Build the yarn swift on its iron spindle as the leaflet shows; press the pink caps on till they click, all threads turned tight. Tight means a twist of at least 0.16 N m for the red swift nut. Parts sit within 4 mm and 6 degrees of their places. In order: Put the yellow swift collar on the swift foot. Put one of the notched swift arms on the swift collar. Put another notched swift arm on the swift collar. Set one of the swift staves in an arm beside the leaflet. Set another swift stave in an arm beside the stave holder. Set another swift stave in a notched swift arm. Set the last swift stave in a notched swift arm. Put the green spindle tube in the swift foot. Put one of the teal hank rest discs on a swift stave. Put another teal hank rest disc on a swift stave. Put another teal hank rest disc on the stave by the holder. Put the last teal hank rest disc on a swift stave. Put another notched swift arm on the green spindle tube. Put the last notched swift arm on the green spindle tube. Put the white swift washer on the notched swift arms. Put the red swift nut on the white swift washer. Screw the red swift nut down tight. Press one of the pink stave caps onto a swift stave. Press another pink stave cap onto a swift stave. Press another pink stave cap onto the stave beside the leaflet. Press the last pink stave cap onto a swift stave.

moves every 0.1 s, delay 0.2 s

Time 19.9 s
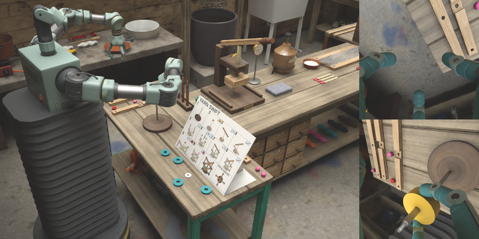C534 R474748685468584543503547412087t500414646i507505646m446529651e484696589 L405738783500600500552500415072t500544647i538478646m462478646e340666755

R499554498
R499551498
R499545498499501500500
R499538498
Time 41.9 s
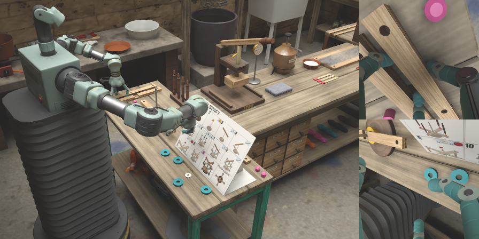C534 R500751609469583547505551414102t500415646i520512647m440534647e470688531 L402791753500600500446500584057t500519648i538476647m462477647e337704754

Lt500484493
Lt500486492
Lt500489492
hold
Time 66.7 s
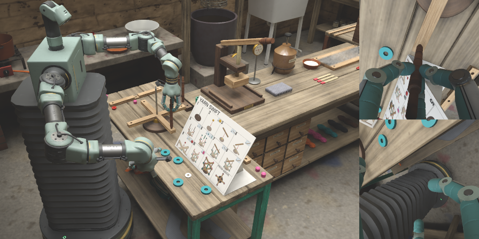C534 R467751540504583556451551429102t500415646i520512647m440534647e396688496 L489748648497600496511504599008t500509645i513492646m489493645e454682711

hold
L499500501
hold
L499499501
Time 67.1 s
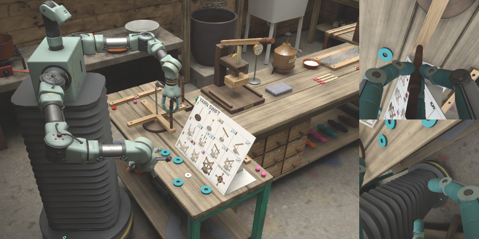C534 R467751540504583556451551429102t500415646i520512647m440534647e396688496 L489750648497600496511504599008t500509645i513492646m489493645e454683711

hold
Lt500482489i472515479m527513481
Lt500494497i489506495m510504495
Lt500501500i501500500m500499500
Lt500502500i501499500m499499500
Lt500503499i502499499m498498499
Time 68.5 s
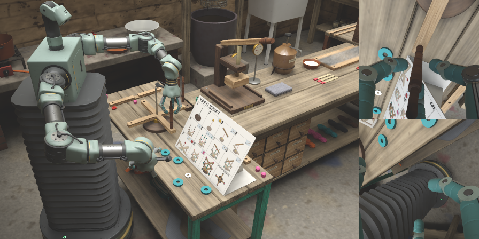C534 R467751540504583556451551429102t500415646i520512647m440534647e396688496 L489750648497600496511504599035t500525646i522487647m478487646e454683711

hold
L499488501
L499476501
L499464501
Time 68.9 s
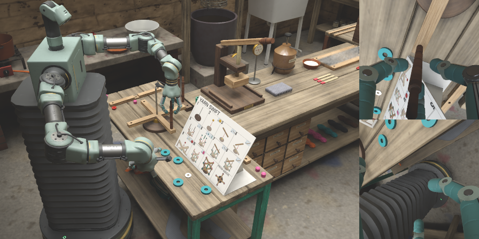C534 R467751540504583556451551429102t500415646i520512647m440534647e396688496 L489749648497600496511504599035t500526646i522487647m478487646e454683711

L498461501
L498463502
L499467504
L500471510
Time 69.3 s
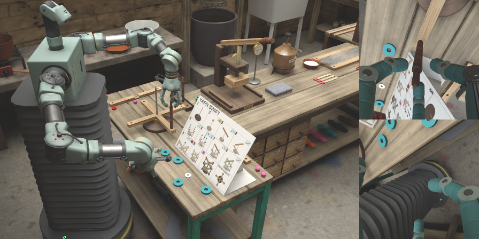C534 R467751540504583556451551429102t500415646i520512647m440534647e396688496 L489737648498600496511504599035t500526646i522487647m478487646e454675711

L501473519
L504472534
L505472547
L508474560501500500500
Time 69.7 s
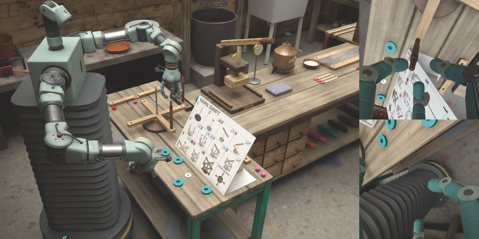C534 R468752540504583556451551429102t500415646i520512647m440534647e396688496 L489727653497600496511504599035t500526646i522487647m478487646e452668716

L509479568
L511486573501500499500
L511492575501500499500
L512501576
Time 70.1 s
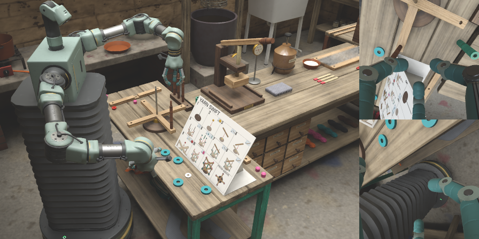C534 R467751541504583556451551429102t500415646i520512647m440534647e396688496 L493720676498600497511503599035t500526646i522487647m478487646e446663730

L512508575502500499500
L512516574
L512522572
L512530569501500499500
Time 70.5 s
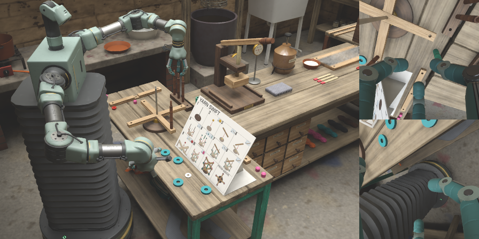C534 R467751540504583556451551429102t500415646i520512647m440534647e396688496 L498722702499600498511502599035t500526646i522487647m478487646e439664742

L511535564
L509538554501500499500
L507537542
L504533527501500499500
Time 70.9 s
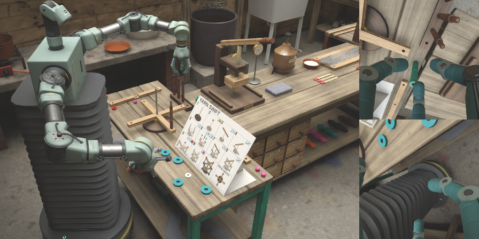C534 R467751541504583556451551429102t500415646i520512647m440534647e396688496 L503734724499600499511501599035t500526646i522487647m478487646e436670748

L501527514
L500516505
hold
hold
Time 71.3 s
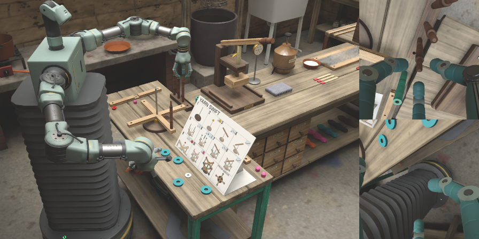C534 R467751541504583556451550429102t500415646i520512647m440534647e396688496 L504744732500600499511501599035t500526646i522487647m478487646e435676749

hold
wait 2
L498504500
L498510500501500500500
L498516500
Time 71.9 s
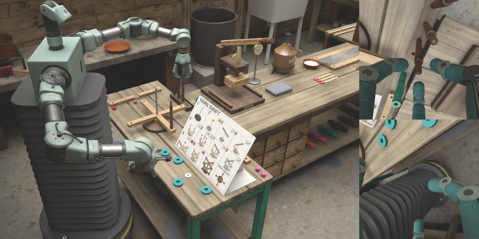C534 R467751541504583556451551429102t500415646i520512647m440534647e396688496 L504745731500600500511500599035t500526646i522487647m478487646e436677749

L499519500
L499521500
L499520500
L498519501
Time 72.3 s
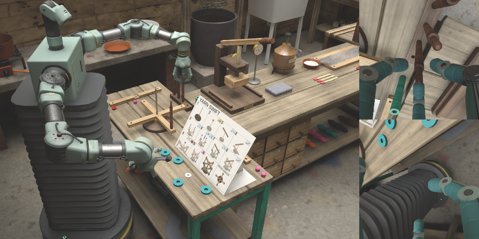C534 R467751541504583556451551429102t500415646i520512647m440534647e396688496 L504752731500600500511500599035t500526646i522487647m478487646e436680748

L498517501
L498515501
L499511500
L499506500
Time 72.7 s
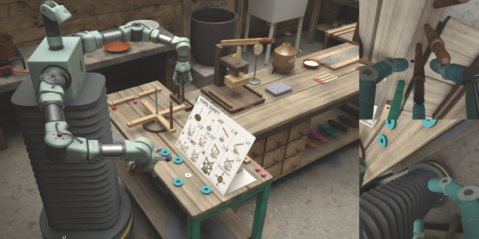C534 R467751541504583556451551429102t500415646i520512647m440534647e396688496 L504758731500600500511500599035t500526646i522487647m478487646e436684748

hold
hold
L498499501
hold
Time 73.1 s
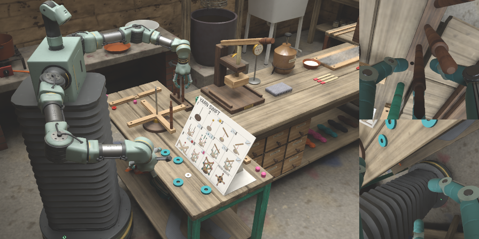C534 R467751541504583556451551429102t500415646i520512647m440534647e396688496 L504760731500600500511500599035t500526646i522487647m478487646e437685747

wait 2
Lt500496501i496503500m503502501
hold
Lt500495500i496503500m504503500
Lt500494500i495502500m505503500
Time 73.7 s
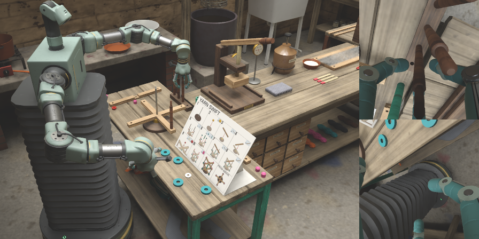C534 R467751541504583556451551429102t500415646i520512647m440534647e396688496 L504760731500600500511500599030t500523647i520489647m480488647e436685747

Lt500494500i495502500m505503500
Lt500494500i495503500m505503500
Lt500494500i495503500m505503500
Lt500494500i495503500m505503500
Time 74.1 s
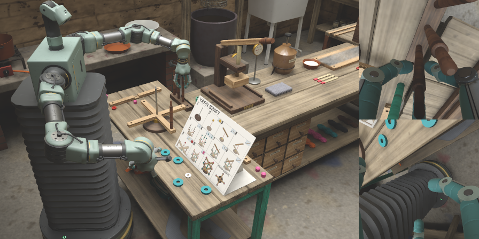C534 R467751541504583556451551429102t500415646i520512647m440534647e396688496 L504760731500600500511500599017t500516647i514491647m485491647e436685747

Lt500499499i499501499m501501499
Lt500489494i485509491m515509491
Lt500478486i473516479m527516479
Lt500471480i466520469m535520469
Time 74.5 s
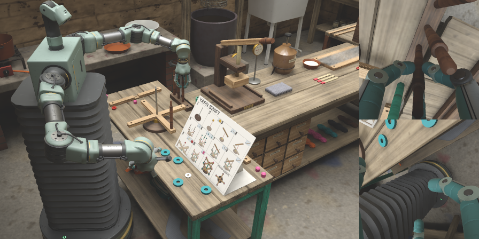C534 R467751541504583556451551429102t500415646i520512647m440534647e396688496 L504760731500600500511500599011t500513647i512493647m488493647e436685747

hold
Li467519471
hold
hold
L499490500
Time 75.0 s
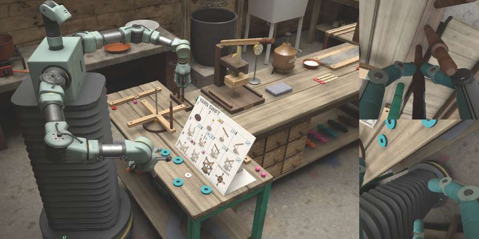C534 R467751541504583556451551429102t500415646i520512647m440534647e396688496 L504760731500600500511500599009t500511646i511493646m489493646e436685747

L499482500
L500473499
L500469495
L502463487
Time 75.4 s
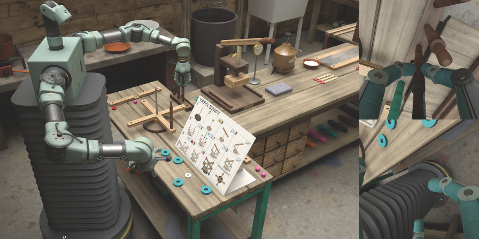C534 R468751541504583556451551429102t500415646i520512647m440534647e396688496 L504756731500600500511500599009t500511646i511493646m489493646e436683748

L502460478
L500460466499500500500
L497464457
L493474452
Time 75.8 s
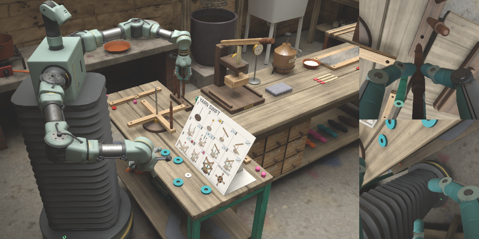C534 R467751541504583556451550429102t500415646i520512647m440534647e396688496 L505743724500600500511500599009t500511646i511493646m489493646e438675746

L491485453
L490499459
L491508468499500499500
L494516480
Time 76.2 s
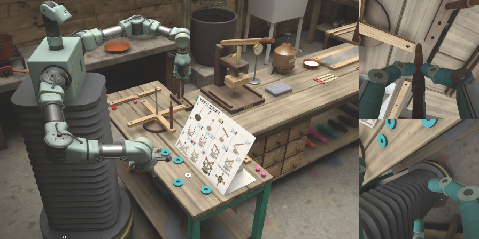C534 R467751540504583556451551429102t500415646i520512647m440534647e396688496 L503736708500600500511500599009t500511646i511493646m489493646e440672742

L496518490
L498513497
L498506500
hold
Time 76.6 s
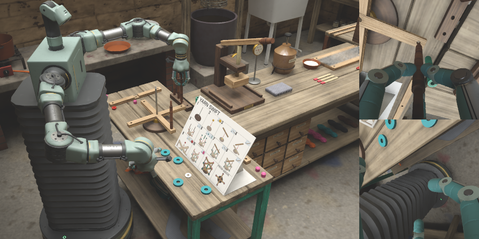C534 R467751541504583556451551429102t500415646i520512647m440534647e396688496 L502742702501600499511501599009t500511646i511493646m489493646e441676741

hold
Lt500473482i468520471m534519470
hold
L499501501
L499503501
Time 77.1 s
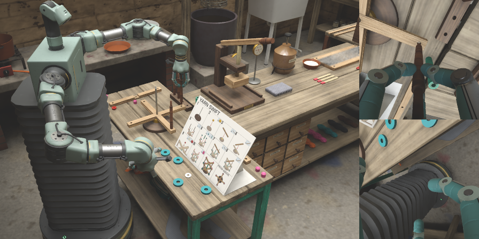C534 R467751540504583556451551429102t500415646i520512647m440534647e396688496 L501743702501600499511501599009t500511646i511493646m489493646e441676741

L498505501
L498506501
L498506501
L499506501
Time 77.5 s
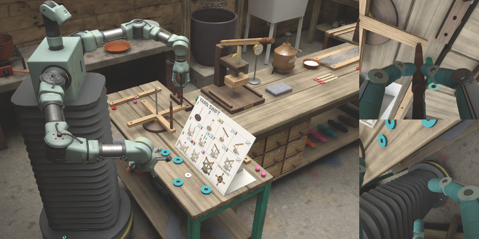C534 R467751540504583556451551429102t500415646i520512647m440534647e396688496 L501744702501600499511501599009t500511646i511493646m489493646e441677741

L499506501
L499506501
L499506501
L499505501500500500500
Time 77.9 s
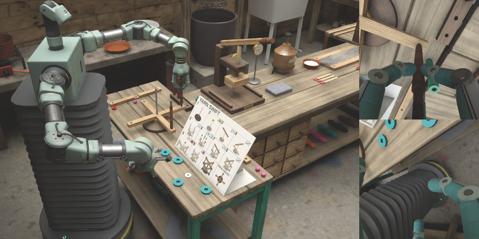C534 R467751540504583556451551429102t500415646i520512647m440534647e396688496 L501747702501600499511501599009t500511646i511493646m489493646e441679741

L498505501
L498505501
hold
hold
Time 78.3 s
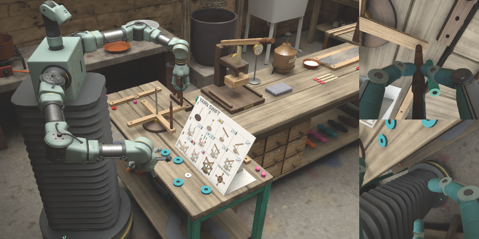C534 R467751540504583556451551429102t500415646i520512647m440534647e396688496 L501749702501600499511501599009t500511646i511493646m489493646e442680741

hold
L499499501
hold
Lt500479487i474516480m528515479
Lt500493497i490506495m510506495
Lt500501500i501500500m499500500
Lt500502500i502499500m498499500
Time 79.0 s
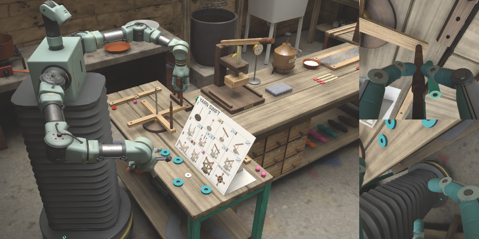C534 R467751540504583556451551429102t500415646i520512647m440534647e396688496 L501750702501600499511501599009t500511646i511493646m489493646e442680741

Lt500503499i502499499m498498499
Lt500503499i503498499m497498499
Lt500511500i509495500m491495500
hold
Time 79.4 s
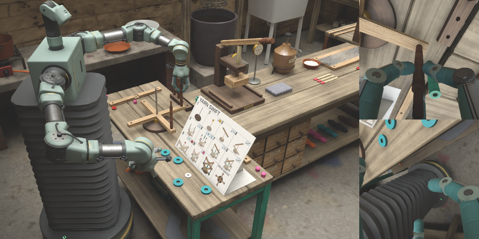C534 R467751540504583556451551429102t500415646i520512647m440534647e396688496 L501750702501600499511501599016t500515646i513492646m486492646e442680741

Lt500507501m494497501
hold
hold
hold
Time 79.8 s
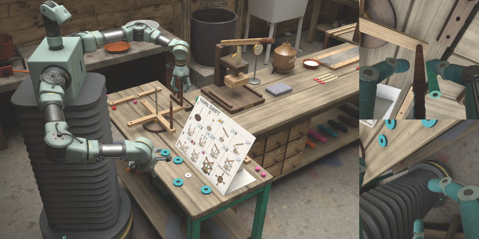C534 R467751540504583556451551429102t500415646i520512647m440534647e396688496 L501750702501600499511501599035t500525647i522487646m478487647e442680741

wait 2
L498489501
L498478501
L499467501
L499463501
L498463501
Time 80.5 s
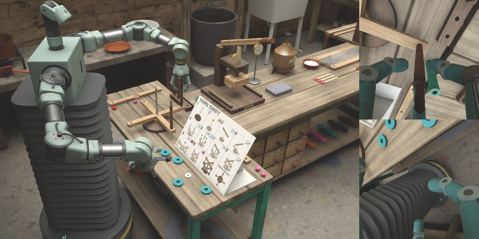C534 R468751540504583556451551429102t500415646i520512647m440534647e396688496 L501746702501600499511501599035t500526647i522487646m478487647e441677741

L498465503
L498468509
L497472519500501500500
L495477532500502500500
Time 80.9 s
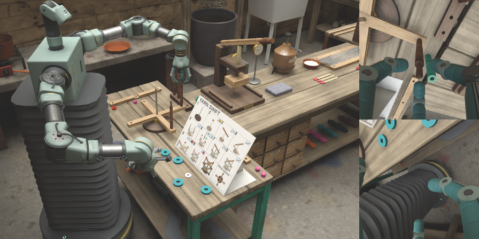C534 R467751540504583556451551429102t500415646i520512647m440534647e396688496 L501733703501600499511501599035t500526647i522487646m478487647e440670741

L493483544500504500500
L492495555500504501500
L492507560500505501500
L493520560500506500500
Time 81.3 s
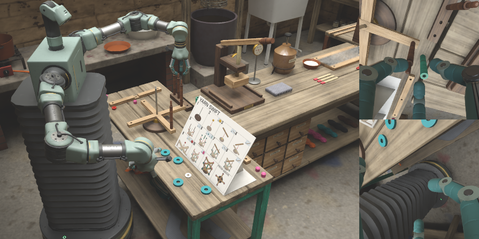C534 R467751540504583556451551429102t500415646i520512647m440534647e396688496 L500726714501600499514501599035t500526647i522487646m478487647e435666748

L494529556501506500500
L494535546501505500500
L496535535501504500500
L497530522
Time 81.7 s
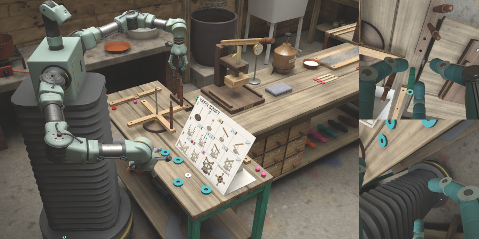C534 R467751541504583556451551429102t500415646i520512647m440534647e396688496 L498733734500600499521501598035t500526647i522487646m478487647e429671755

L498523511
L498513505
hold
hold
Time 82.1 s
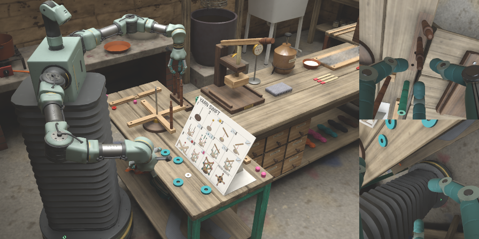C534 R467751541504583556451550429102t500415646i520512647m440534647e396688496 L498744742500600500523500597035t500526647i522487646m478487647e428676756

hold
L499505499500501500500
L499511499
L499516499
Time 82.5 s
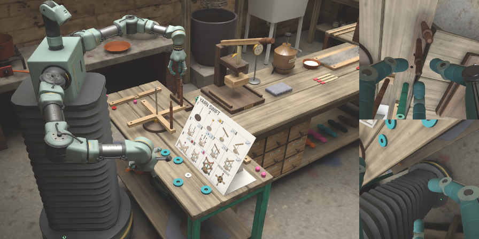C534 R467751541504583556451551429102t500415646i520512647m440534647e396688496 L497745742500600500524500597035t500526647i522487646m478487647e428676757

L499519500
L499520500
L499520500
L499519500
